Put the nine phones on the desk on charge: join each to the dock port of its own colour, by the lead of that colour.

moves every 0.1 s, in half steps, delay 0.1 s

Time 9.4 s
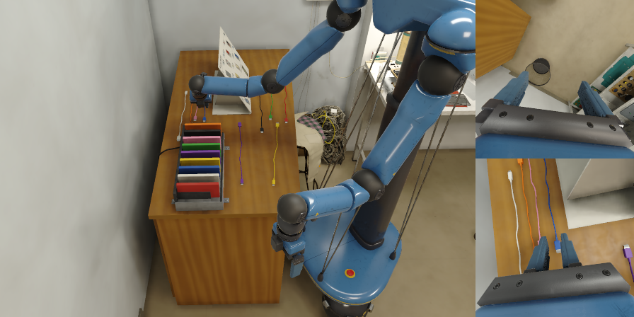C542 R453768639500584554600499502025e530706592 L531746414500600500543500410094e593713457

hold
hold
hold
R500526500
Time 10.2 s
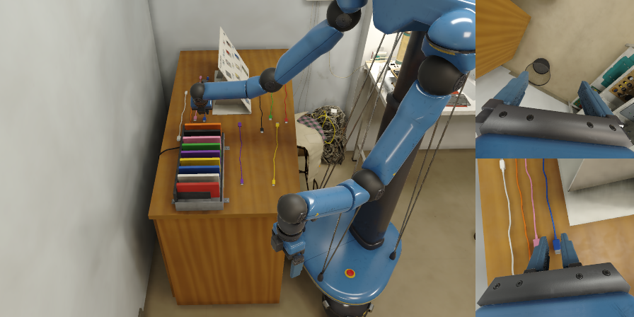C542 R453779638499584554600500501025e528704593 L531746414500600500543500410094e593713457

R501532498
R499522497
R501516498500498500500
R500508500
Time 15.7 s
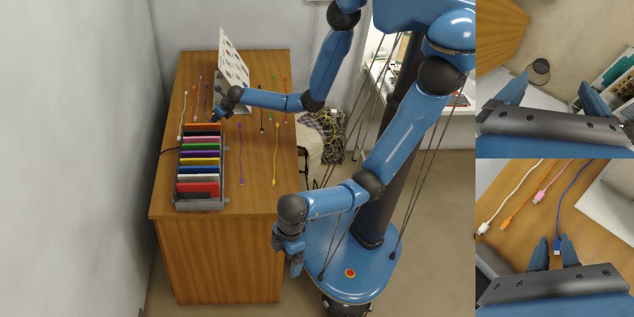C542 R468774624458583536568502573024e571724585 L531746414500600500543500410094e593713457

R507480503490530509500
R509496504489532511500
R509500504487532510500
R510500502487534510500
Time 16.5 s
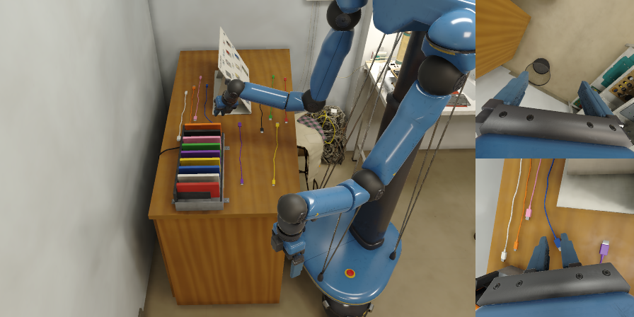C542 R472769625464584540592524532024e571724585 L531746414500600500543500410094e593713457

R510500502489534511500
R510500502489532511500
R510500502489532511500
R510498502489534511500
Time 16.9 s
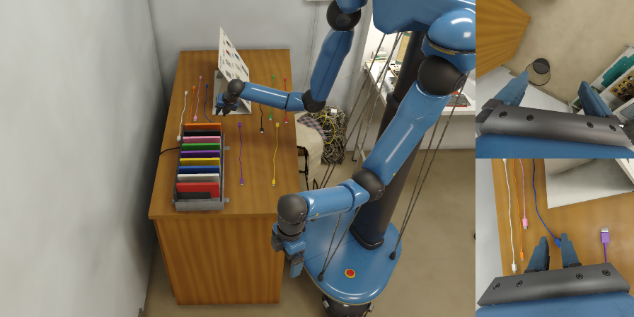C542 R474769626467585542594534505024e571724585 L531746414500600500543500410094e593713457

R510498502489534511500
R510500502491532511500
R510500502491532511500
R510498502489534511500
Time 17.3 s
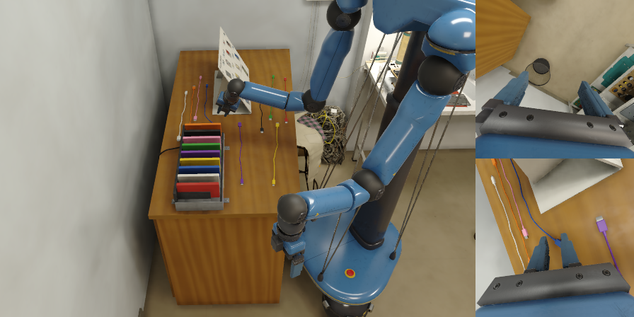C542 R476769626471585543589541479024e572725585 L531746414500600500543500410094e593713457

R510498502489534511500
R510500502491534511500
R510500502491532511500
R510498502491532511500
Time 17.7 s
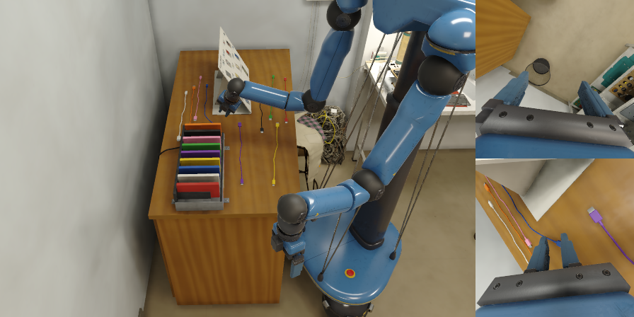C542 R478769626474586543576546454024e571725585 L531746414500600500543500410094e593713457

R510498502491534511500
R511500500491534511500
R511500500491534511500
R511500500492534509500
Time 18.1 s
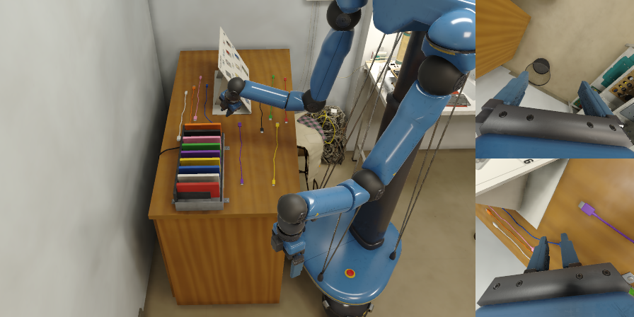C542 R480769627478587543557547433024e571725585 L531746414500600500543500410094e593713457

R508500501492532509500
R509500499491532511500
R511498500491534511500
R511498500493534512500
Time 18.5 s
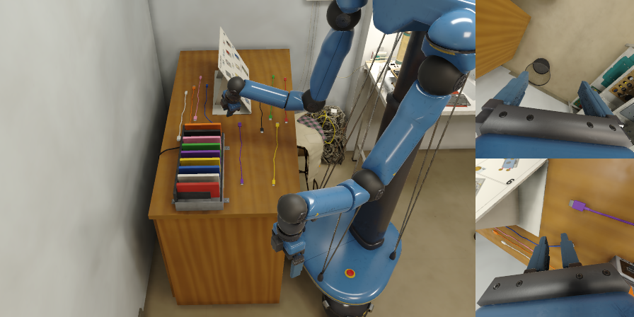C542 R482769627482589542534546418024e571724585 L531746414500600500543500410094e593713457

R511500500493534510500
R511500500492534509500
R509500499491534511500
R509500499493534512500
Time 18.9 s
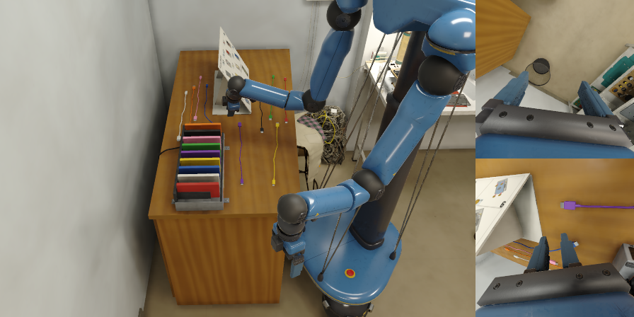C542 R485769627485590541507543410024e571724585 L531746414500600500543500410094e593713457

R509500499493534510500
R509498499493534510500
R509498499493534510500
R509500499493534510500
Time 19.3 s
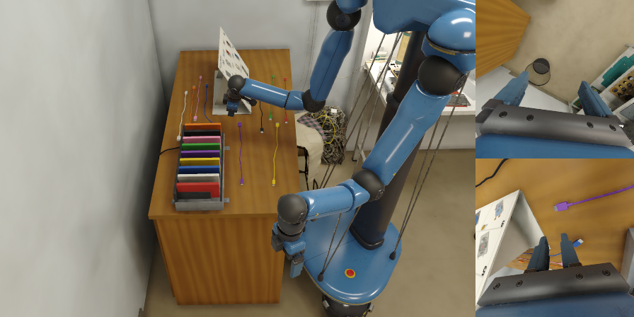C542 R487769627488591540480537409024e571724585 L531746414500600500543500410094e593713457

R509500499493534510500
R510500498492534509500
R510498498493534510500
R509498499493534510500
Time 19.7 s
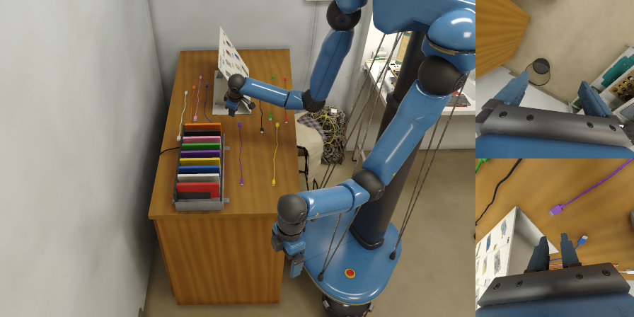C542 R489769626491592538454530416024e571724585 L531746414500600500543500410094e593713457

R509500499493534510500
R509500499493534510500
R510500498493534510500
R510500498494534508500
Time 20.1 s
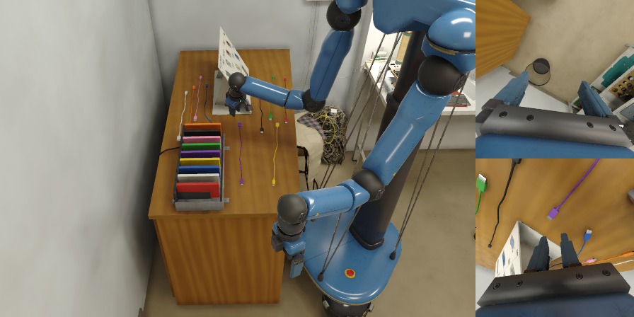C542 R491769626494593535431521430024e571724585 L531746414500600500543500410094e593713457

R509500499494536508500
R507500499493536510500
R508500497493534510500
R510498498494534508500
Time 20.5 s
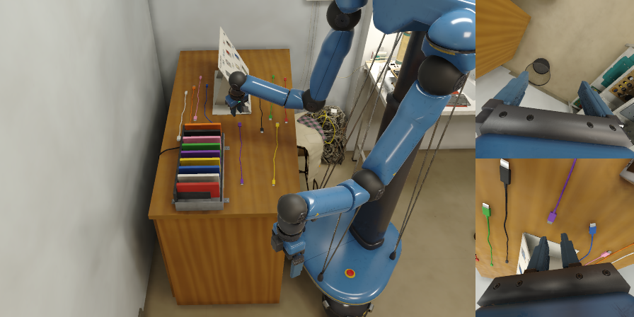C542 R492769626496595532414513451024e571724586 L531746414500600500543500410094e593713457

R509498499494534508500
R507500499494534508500
R508500497494536508500
R508500497494536508500
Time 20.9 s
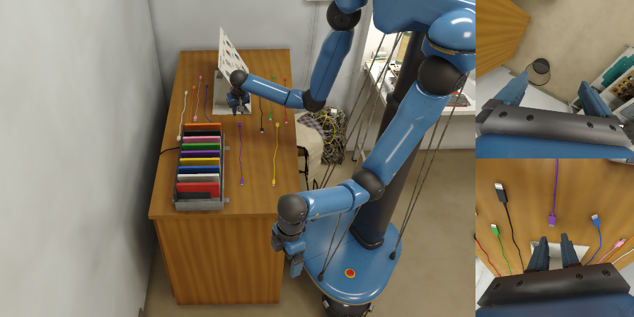C542 R494769625498596529403505475024e572724586 L531746414500600500543500410094e593713457

R508500497494534508500
R507500499498526506500
R504498500499512502500
hold
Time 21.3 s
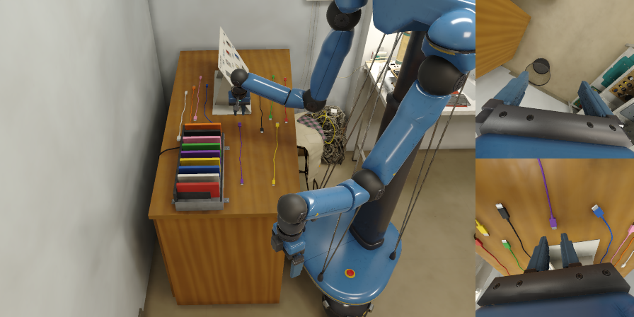C542 R496769625499596526400500497024e572725586 L531746414500600500543500410094e593713457

hold
R500500500500500500500
R500514500
R500540500
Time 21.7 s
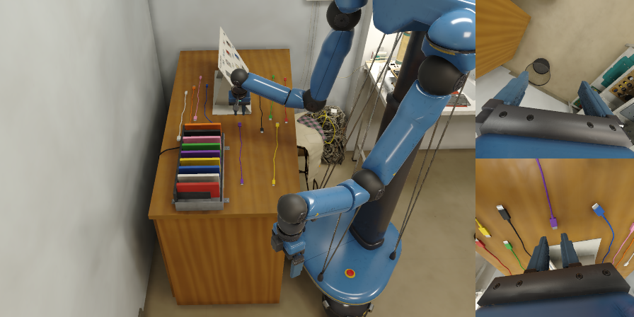C542 R496770625499597526400500497024e572725586 L531746414500600500543500410094e593713457

R500554500
R498554499
R498544499
R500534500
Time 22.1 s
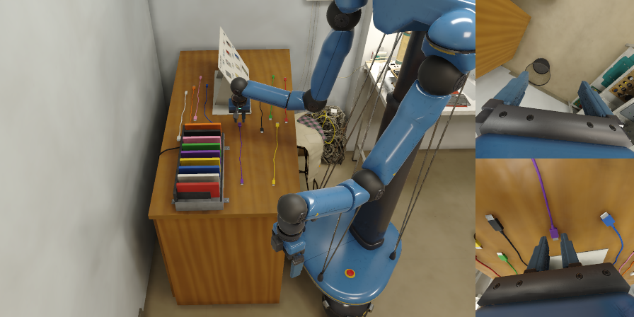C542 R495782625499597526400500497024e572725586 L531746414500600500543500410094e593713457

R500526500
R500520500
R500512500
hold
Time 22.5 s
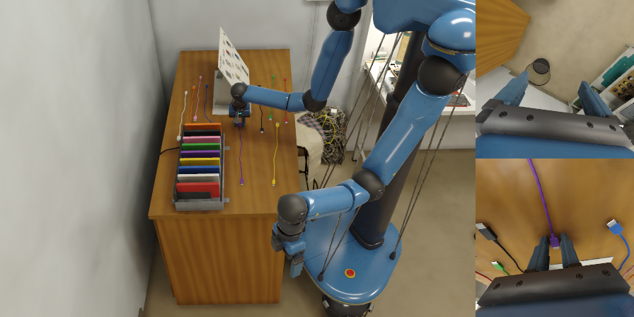C542 R495786625499597526400500497024e572725586 L531746414500600500543500410094e593713457

hold
R502500501500500500475
hold
hold
hold
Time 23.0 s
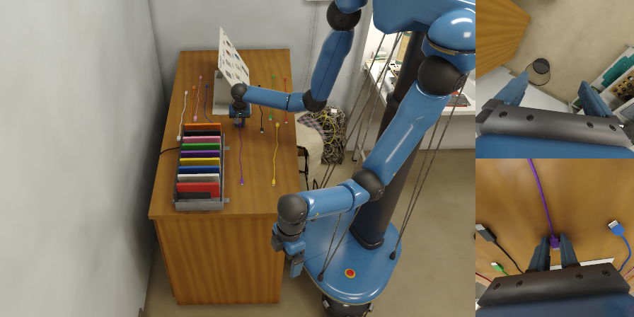C542 R496786625499597526400500497015e573725586 L531746414500600500543500410094e593713457

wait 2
R498498499
R499490497
R500480496
R501468492
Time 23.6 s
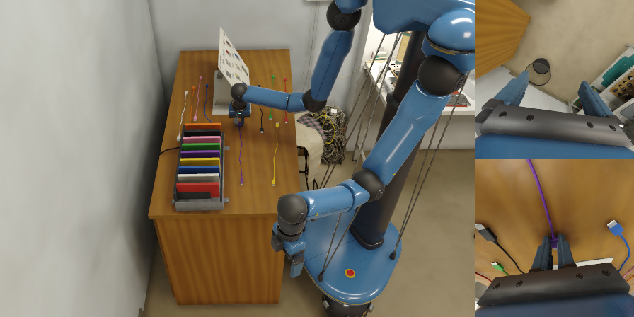C542 R495785624499597526400500497015e573725586 L531746414500600500543500410094e593713457

R502464490
R501476494
hold
hold
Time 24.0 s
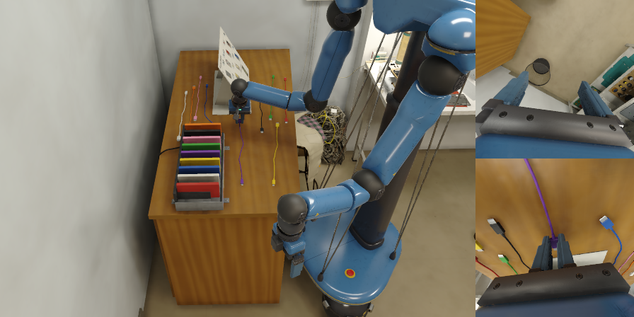C542 R496779623499597526400500497015e573725585 L531746414500600500543500410094e593713457

hold
R499492478499484497500
R495482456500468496500
R494482447500464496500
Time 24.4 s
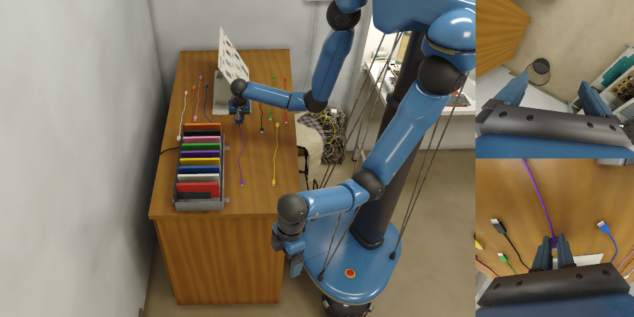C542 R495778618498597526401501485015e574725584 L531746414500600500543500410094e593713457

R495486446498464495500
R495490446495462496500
R494492447495462496500
R495494446497464497500
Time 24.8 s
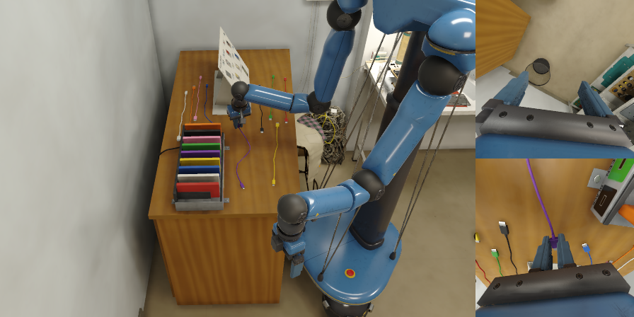C542 R494775606494597523409504458015e576725583 L531746414500600500543500410094e593713457

R496496444496464498500
R496496444496462498500
R493492445496462498500
R493492445496464500500
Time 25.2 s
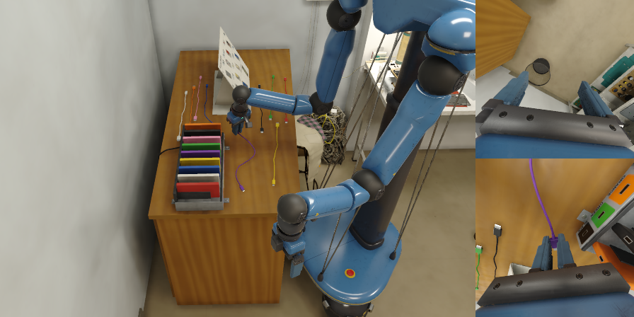C542 R492774594489598518425504434015e578725582 L531746414500600500543500410094e593713457

R495492446496464500500
R495490446497464501500
R496488444497464501500
R496486444497462501500
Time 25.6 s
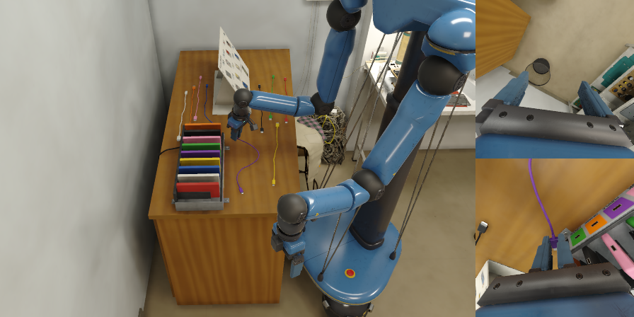C542 R491772581484598513446502416015e579725581 L531746414500600500543500410094e593713457

R493484445497462503500
R492482447498464504500
R494478447498464504500
R494476447498462504500
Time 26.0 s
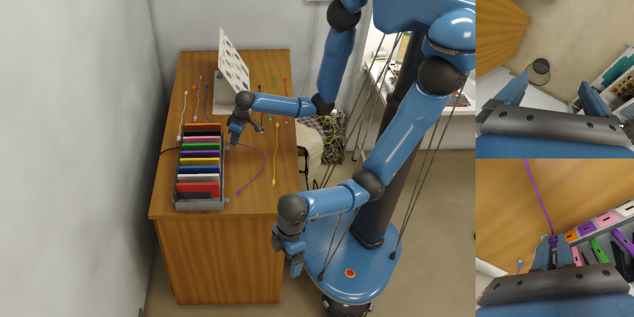C542 R490768569479598506472500404015e579725580 L531746414500600500543500410094e593713457

R494478447500462504500
R494476447499464506500
R494478452499468506500
R497486471498480504500
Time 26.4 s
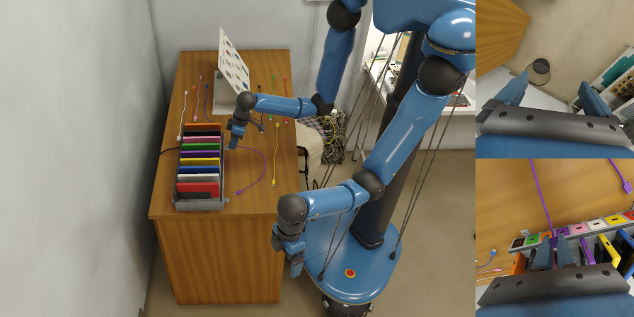C542 R489763558474597500499500400015e578725580 L531746414500600500543500410094e593713457

R499494491499492502500
hold
R499500502
R500504500
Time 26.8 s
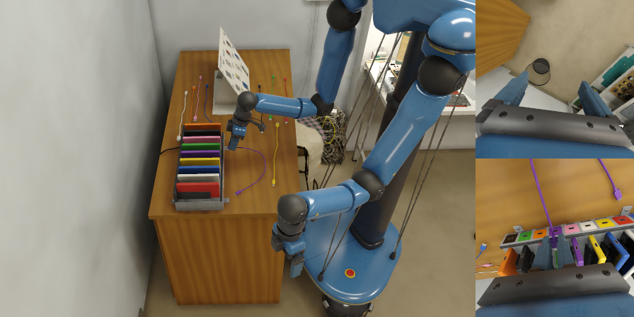C542 R488762557474596499503500400015e578725580 L531746414500600500543500410094e593713457

R500530500
R500556500
R500562500
R502554501500502500500
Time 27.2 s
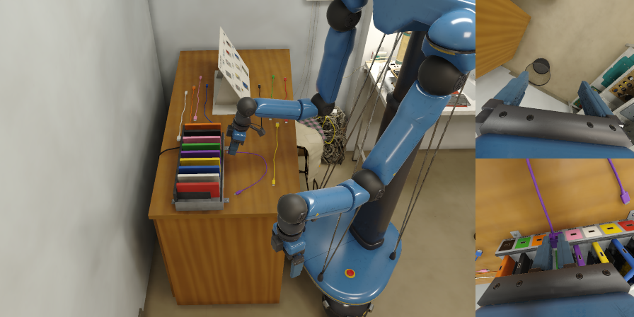C542 R488772557474596499503500400015e580725580 L531746414500600500543500410094e593713457

R500542500
R497530501500500500500
R496520500
R494514499
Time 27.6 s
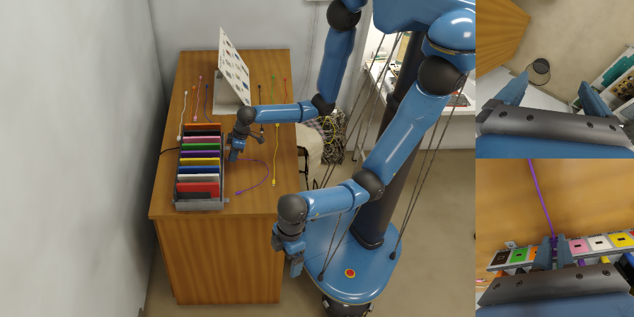C542 R488780557474597499502500400015e580725580 L531746414500600500543500410094e593713457

R494506499
R493500501
R493498501
R492500499
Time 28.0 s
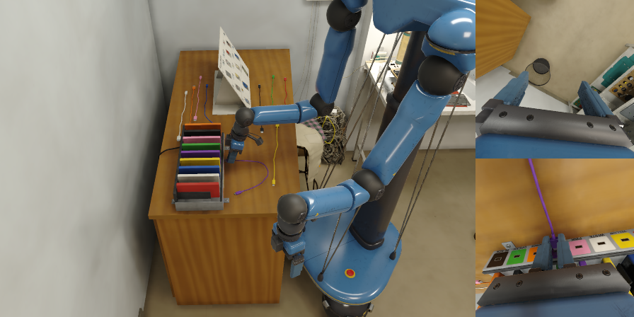C542 R486780557474597499502500400015e578725580 L531746414500600500543500410094e593713457

R490500498
R487498499501500503500
R485498500
R483500499500500504500
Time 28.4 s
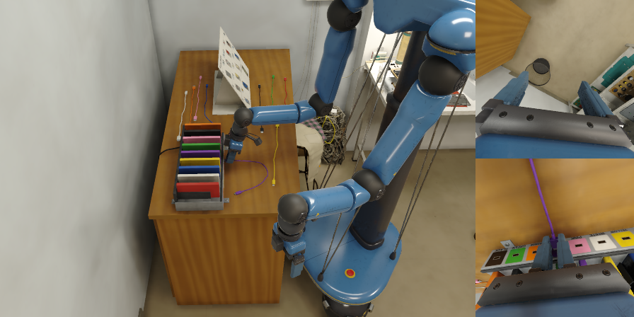C542 R485780557474597500502501400015e577725579 L532746414500600500543500410094e593713457

R480500500499500506500
R478500500
R480498500
R485498500
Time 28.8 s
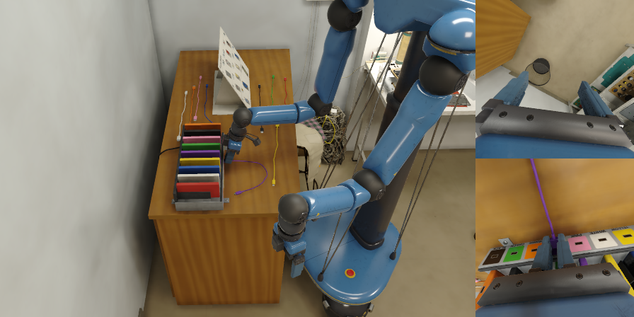C542 R484781557473596500502500400015e576725579 L532746414500600500543500410094e593713457

hold
hold
R491498501499500502500
R498498499500500500500
R503498499
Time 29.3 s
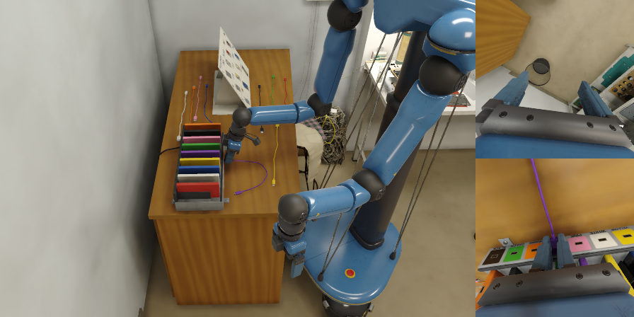C542 R484780557474597500502500400015e576725579 L531746414500600500543500410094e593713457

R506498501
hold
hold
R504498500499500497512
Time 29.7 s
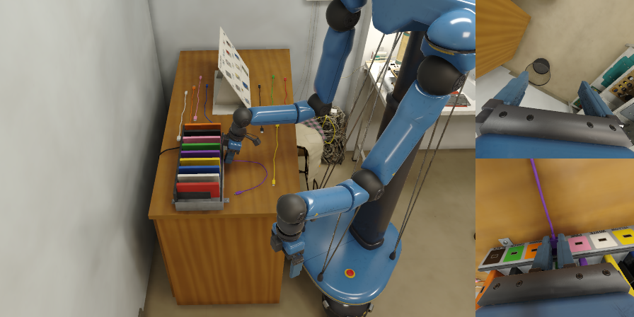C542 R484781557473596500502500400015e577725579 L531746414500600500543500410094e593713457

hold
hold
R506498501500500500500
hold
